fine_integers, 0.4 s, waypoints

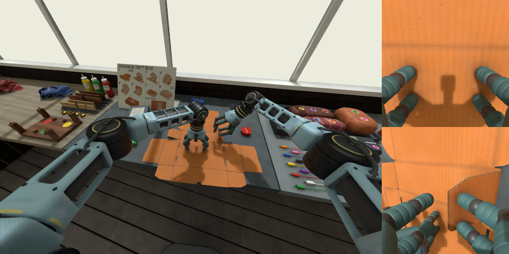R 622 -88 74, 0 57 -82, -1 -82 -57, 25, tips 19 -20 131, 19 21 131, -19 21 131, -19 -21 131. L 548 23 17, 0 0 -100, 0 -100 0, 65, tips 19 41 131, 19 -41 131, -19 -40 131, -19 41 131. Base. Head 6 43. Camera 134 8 538, 73 7 -68, 10 -99 0
62248,-8823,7401,-25354,83,-26,2476,1857,-2022,13136,1857,2074,13078,-1857,2110,13101,-1857,-2085,13107,54834,2321,1702,-31408,-54,-43,6525,1857,4075,13112,1857,-4070,13120,-1857,-4040,13109,-1857,4058,13098,0,0,0,1001,7493

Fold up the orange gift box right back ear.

62424,-5700,4638,-24893,76,-2,2467,1857,-2033,13140,1857,2008,13082,-1857,1993,13095,-1857,-2105,13113,54795,2402,741,-31424,-45,38,6812,1857,4273,13112,1857,-4082,13187,-1857,-4160,13181,-1857,4297,13159,2,2,1,993,7495
